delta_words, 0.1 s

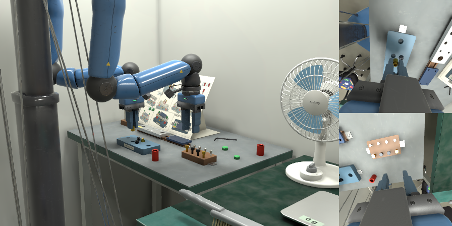R 74 369 1351, 0 100 0, 64 0 -77, 41. L -154 419 1582, 2 100 -2, 77 -1 64, 15. Base. Camera 511, 0 23 97, 100 0 0

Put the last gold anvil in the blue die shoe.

R right 0 L down 27 near 10 tipaway 0 close 15 B500500500
